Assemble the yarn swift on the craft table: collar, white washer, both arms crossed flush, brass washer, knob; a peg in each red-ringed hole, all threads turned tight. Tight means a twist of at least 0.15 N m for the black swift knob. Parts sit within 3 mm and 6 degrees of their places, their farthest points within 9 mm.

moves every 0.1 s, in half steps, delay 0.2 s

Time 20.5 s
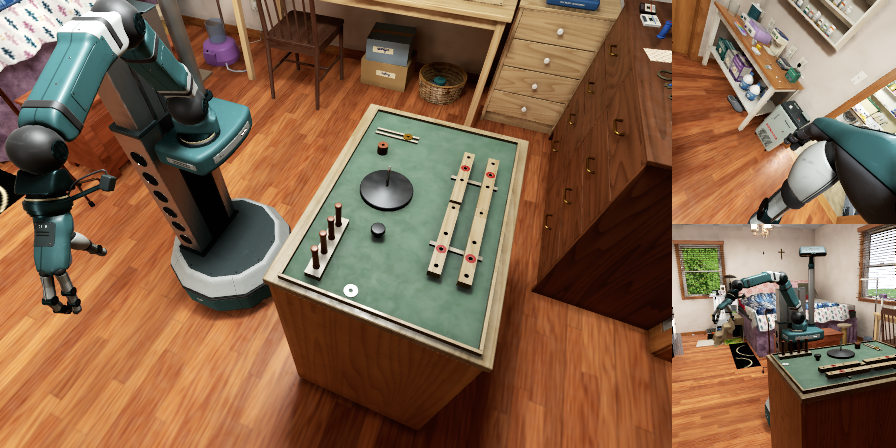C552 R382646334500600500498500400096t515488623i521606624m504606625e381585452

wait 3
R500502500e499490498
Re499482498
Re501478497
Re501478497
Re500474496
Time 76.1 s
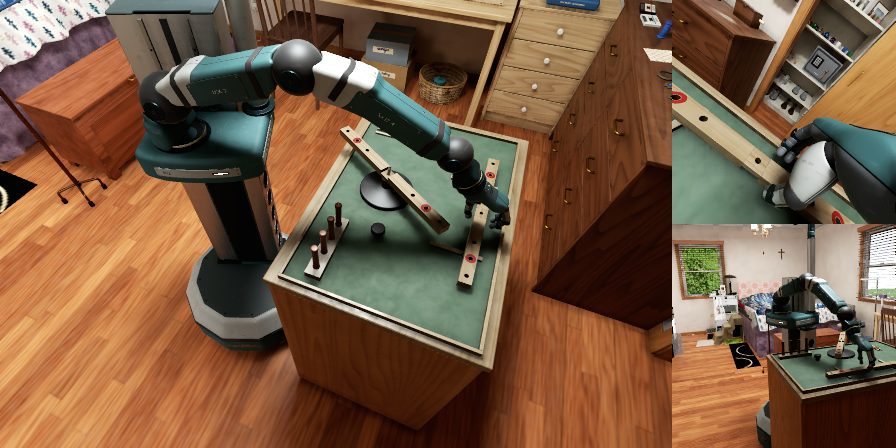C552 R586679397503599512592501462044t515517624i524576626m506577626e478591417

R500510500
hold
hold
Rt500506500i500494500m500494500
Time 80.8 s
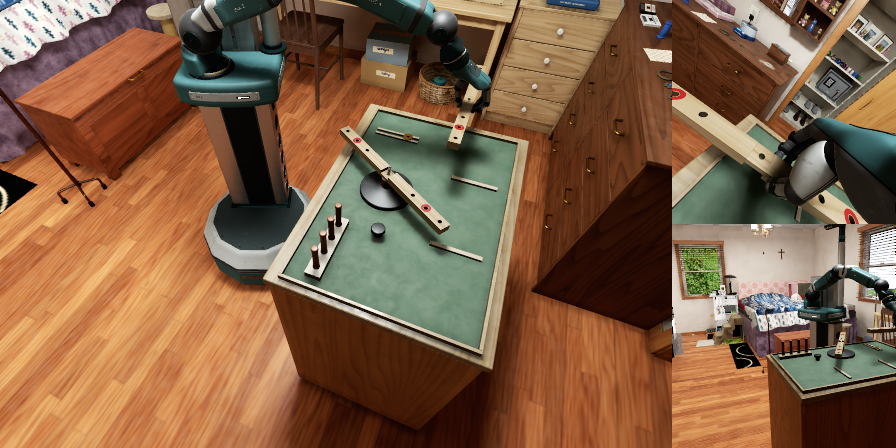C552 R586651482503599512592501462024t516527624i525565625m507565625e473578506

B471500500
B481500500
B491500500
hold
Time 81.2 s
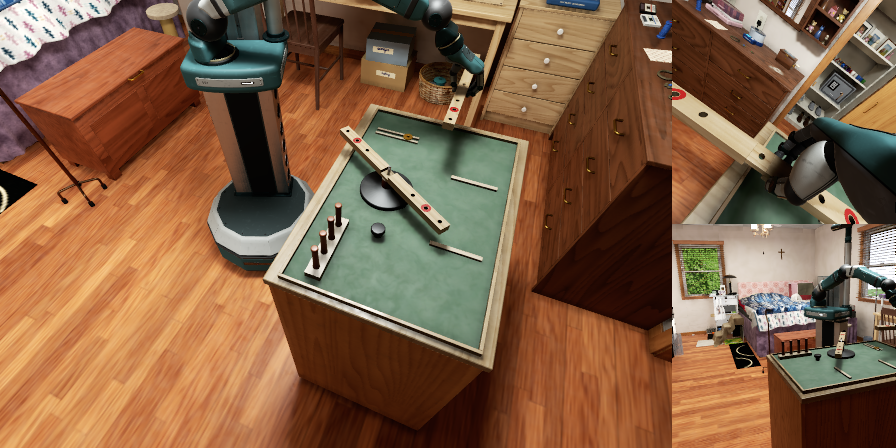C552 R586651496503599511592501462024t516527624i525565625m507565625e473578517

hold
hold
hold
hold
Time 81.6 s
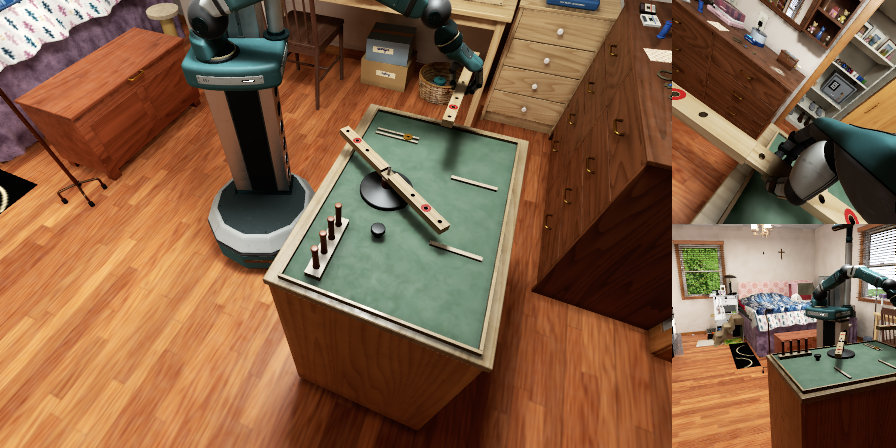C552 R586651497503599512592501461024t516527624i525565625m507565625e473578519

hold
R489492488500502500500
R478486475500504500500
R461484455502508499500
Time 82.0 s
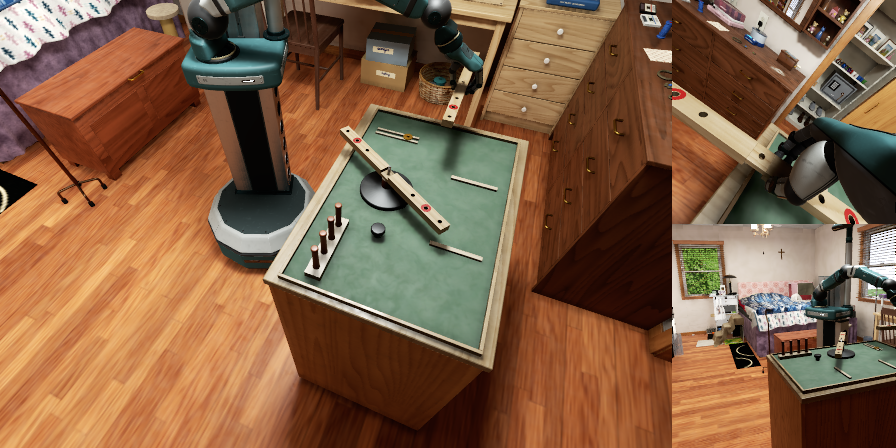C552 R586651498503599512592501462024t516527624i525565625m507565625e473578519

R445490438502512499500
R434496424502516499500
R427500416502518499500
R425502412503520501500
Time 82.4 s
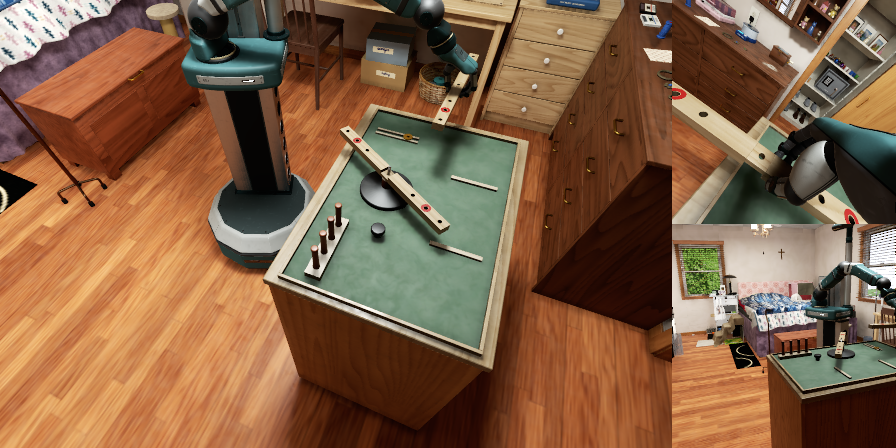C552 R579649489504599512590501456024t516527624i525565625m507565625e468571516

R425504412503520501500
R425506412502522499500
R425506412502522499500
R425506412502522499500
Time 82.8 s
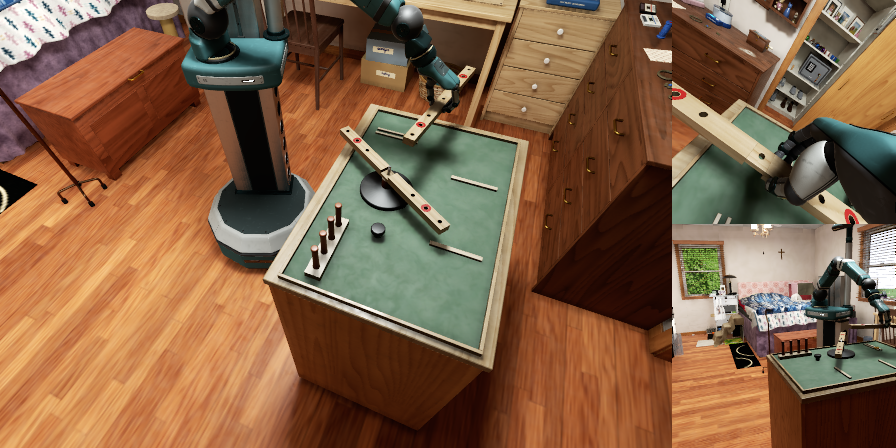C552 R564649472507599512583501444024t516527624i525565625m507565625e460563511

R425508411502522499500
R425510411502522499500
R425512412502522499500
R427512412502522499500
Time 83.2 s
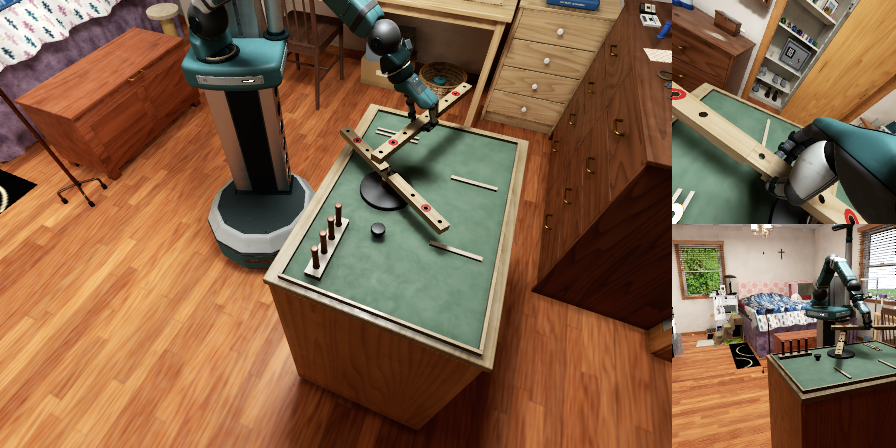C552 R549651454510599512573501432024t516527624i525565625m507565625e452559505

R426514414502522499500
R429516420502520499500
R438518428500518500500
R454518445500512500500
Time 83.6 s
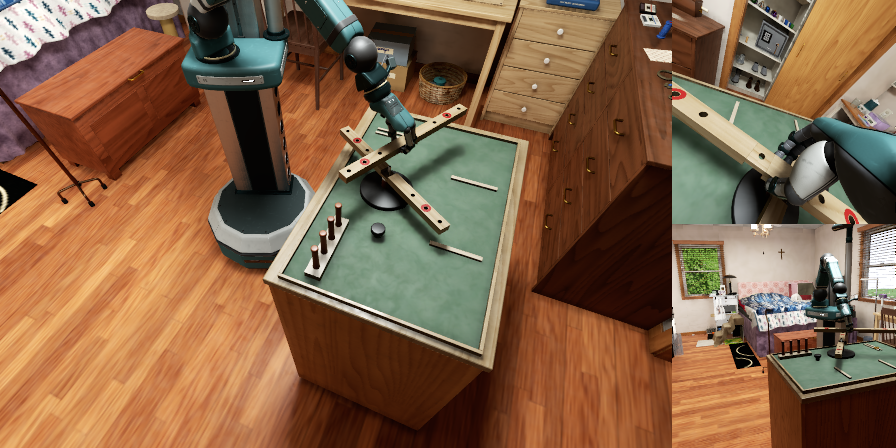C552 R534654436513598512561502421024t516527624i525565625m507565625e447558499

R470518464500508500500
R484510481
hold
hold
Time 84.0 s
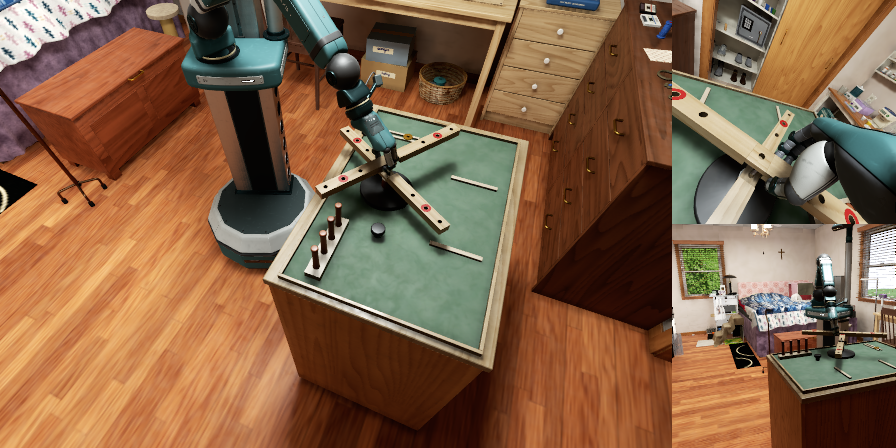C552 R524658425514598511553502416024t516527624i525565625m507565625e444560494

hold
R499506503500498500500
R501514506498498501500
R501516506
R500514504
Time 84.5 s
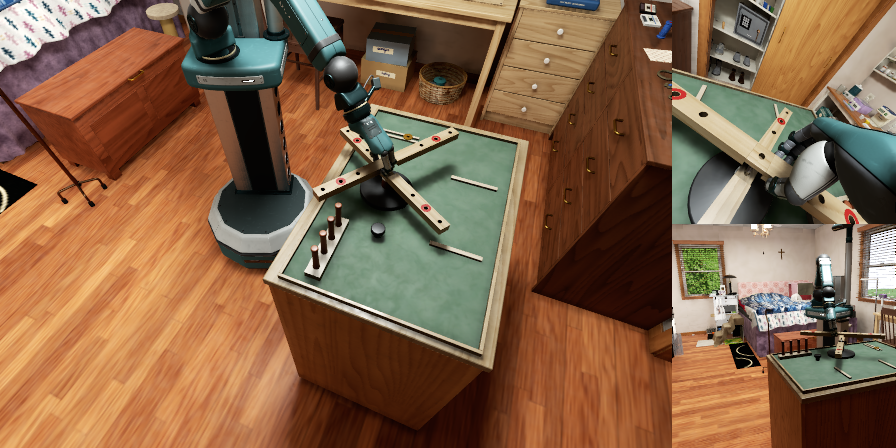C552 R523659424514598511553502415024t516527624i525565625m507565625e444560493

R501514502m499485494
R500514500
R500512500500500500500
R499512503
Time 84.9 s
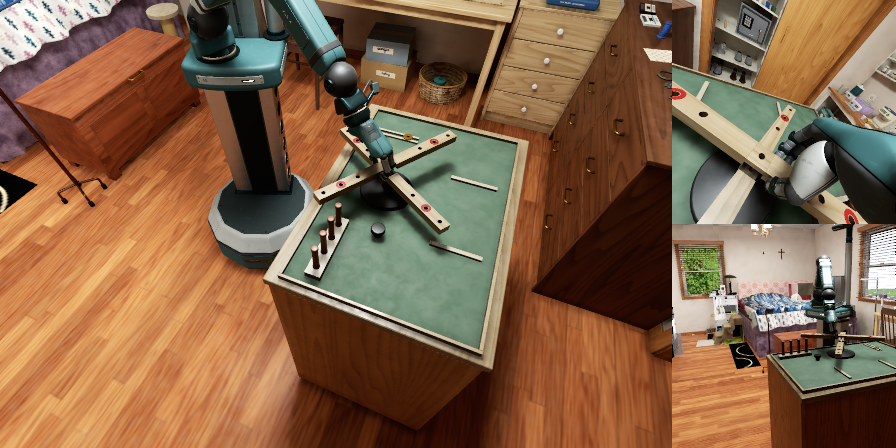C552 R523662425514598511554502416024t516527624i525565626m507565625e445561492

hold
hold
R499500498
hold
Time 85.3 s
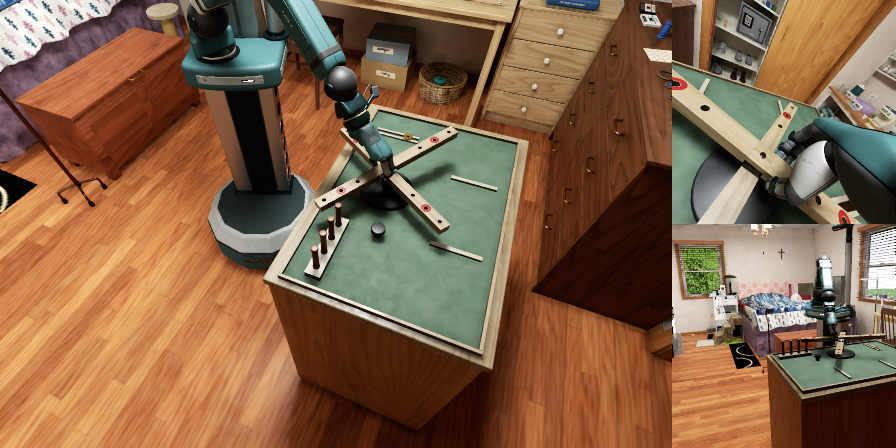C552 R524665425514598511554502416024t516527624i525565626m507566625e446562492

hold
R500502500499500498500
R500504500498502496500
R500506500
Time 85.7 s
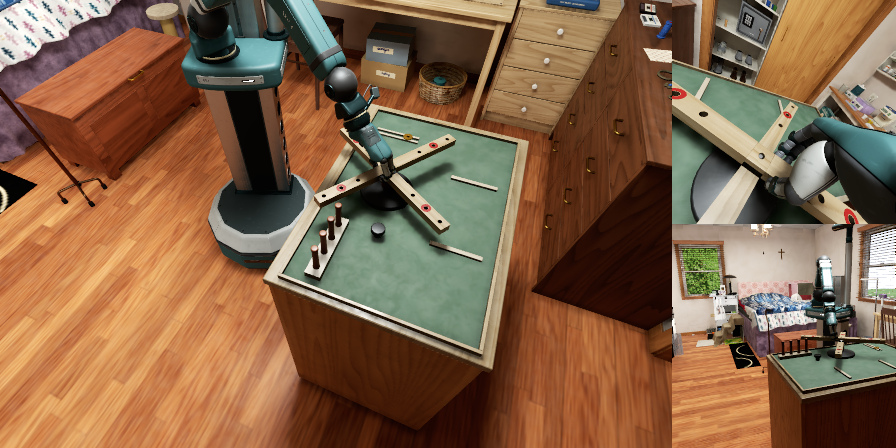C552 R523665425513599511554502416024t516527624i525565626m507566625e446562492

R500506500
R500502500499500498500
hold
R500498500
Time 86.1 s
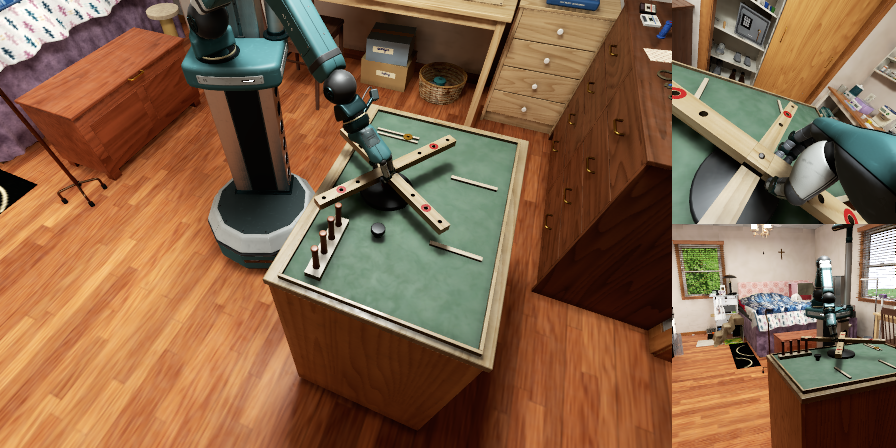C552 R524666425515598510554500416024t516527624i525565626m507566625e446563491

hold
R500500500
R501508502
R501516502
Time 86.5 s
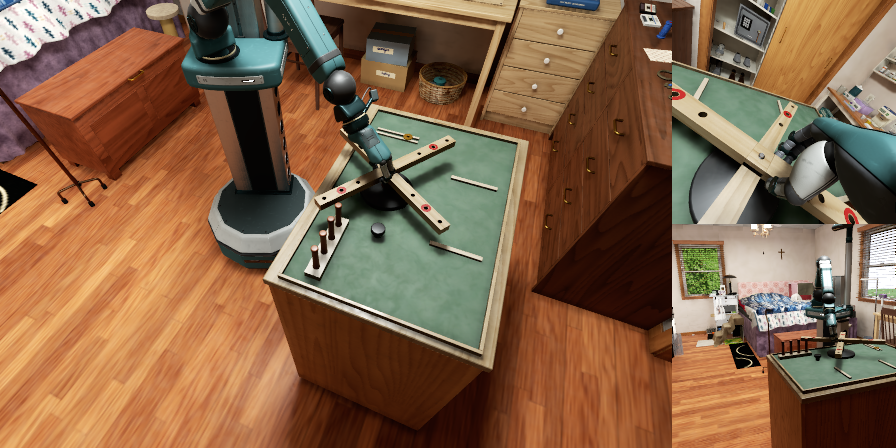C552 R524667425516598509554500416024t516527624i525565626m507566625e446563491

R501520502
R499516503t503526491i497486495m499488495
R499514503t501509498i499495499m499496499
R500504500t500499500i500501500m500501500
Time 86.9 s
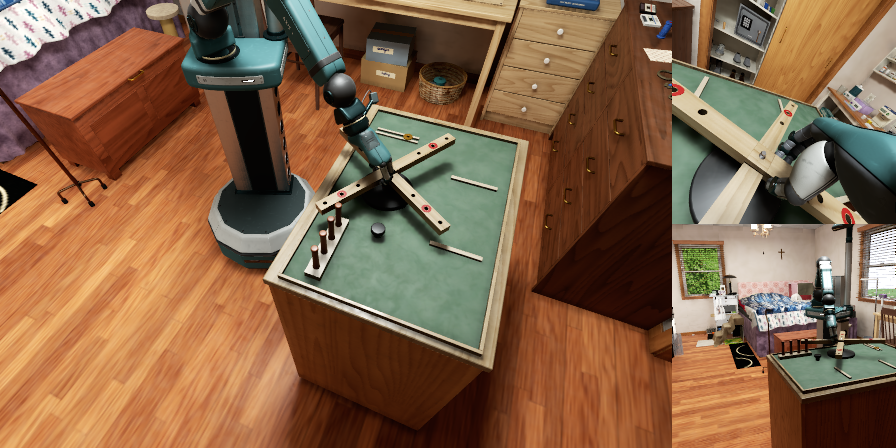C552 R524668425516598509554499416024t516527624i525565625m507566625e447564491

Rt500497500i501503500m500503500
Rt500496500i500505500m501505500
Rt500490500i500511500m500511500
Rt500492500i499510500m500508500
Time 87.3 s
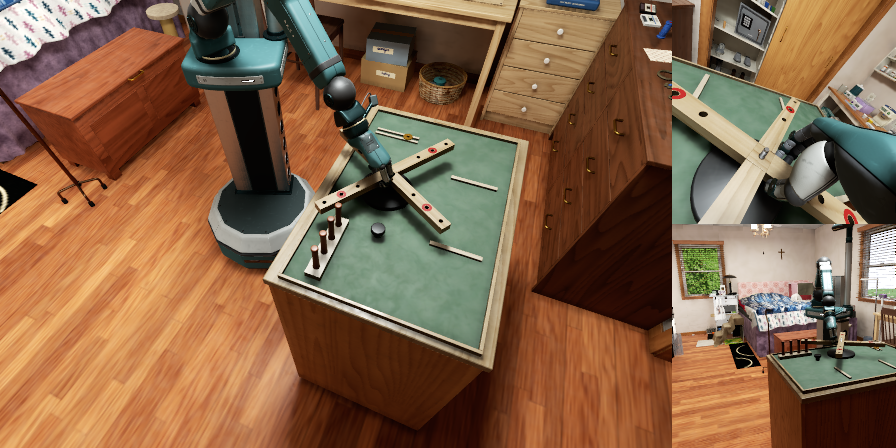C552 R524670425516598509554500416028t516524624i525567626m507568626e447565490

Rt500496500i499505500m499504500
hold
Rt500501500i500499500
hold
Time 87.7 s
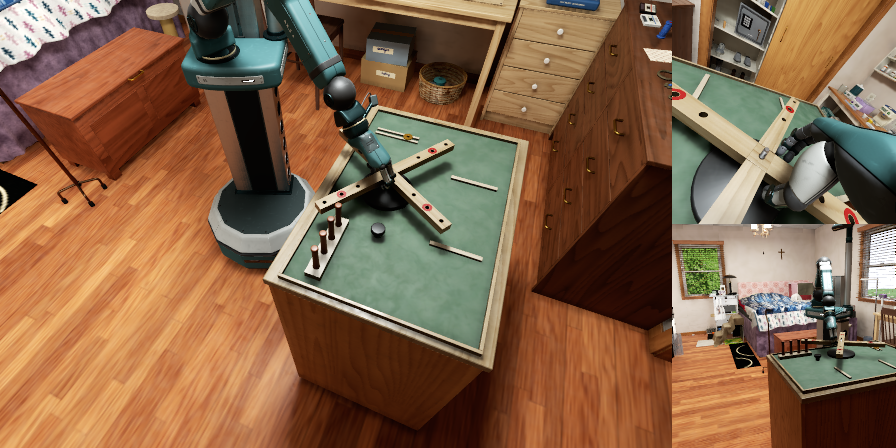C552 R524670425516598510554500416045t515517624i524577626m506576626e447565490

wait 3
R500496500
R500486500
R500472500
R498454501
R500444500
R500448500
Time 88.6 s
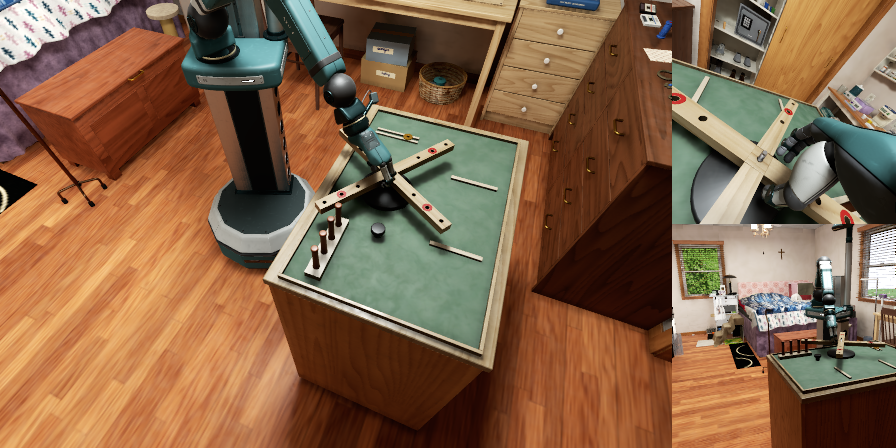C552 R524668425516598510554500416044t515517624i524577626m506576626e446563491

R500462500
R500480500
hold
hold
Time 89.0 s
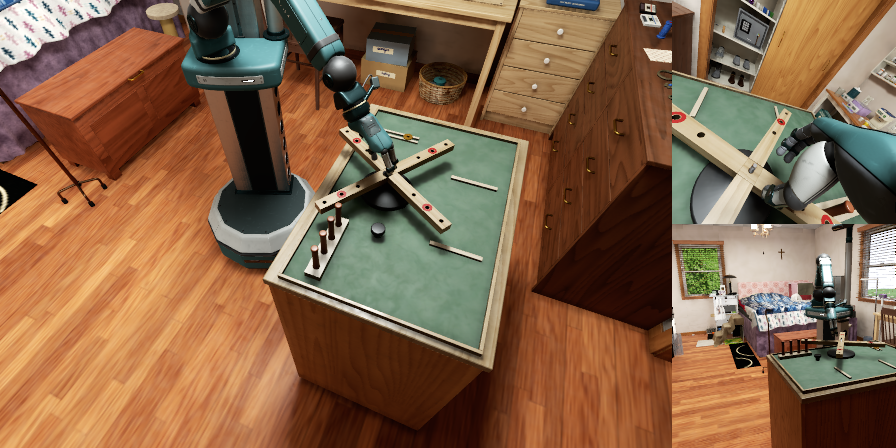C552 R524657425516598509554500416044t515517624i524577626m506576626e443559494

hold
Rt500499500i500501500m500499499
Rt499493501i498508501m499490495
Rt499483501i495519501m499477480
Rt500477500i495523499m499471462
